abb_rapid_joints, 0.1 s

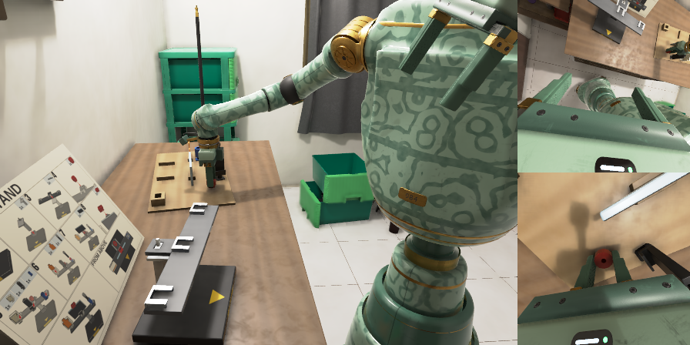R joints -24 58 23 85 91 -94 -127, 258 -620 816, -2 -1 -100, -66 -75 2, 30. L joints 107 42 -63 131 -107 106 29, 336 84 1230, 21 -38 -90, -55 -81 21, 110. Torso joints 366. Base. Camera 801 314 1302, -57 -72 -39, -78 62 0
T_ROB_R: MoveAbsJ [-24.2,58.0,23.2,85.1,90.5,-94.2,-127.0], vmax, fine, tool0;
T_ROB_R: g_MoveTo 30.3;
T_ROB_L: MoveAbsJ [107.3,42.2,-63.0,131.0,-107.4,106.1,28.8], vmax, fine, tool0;
T_ROB_L: g_MoveTo 110.0;
Set_torso [365.7];
Set_base [0.0,0.0,0.0];

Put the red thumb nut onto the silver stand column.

T_ROB_R: MoveAbsJ [-26.3,60.3,25.4,89.2,93.7,-96.7,-123.9], vmax, fine, tool0;
T_ROB_R: g_MoveTo 0.0;
T_ROB_L: MoveAbsJ [107.3,42.2,-63.0,131.0,-107.4,106.1,28.7], vmax, fine, tool0;
Set_base [0.1,0.1,0.0];
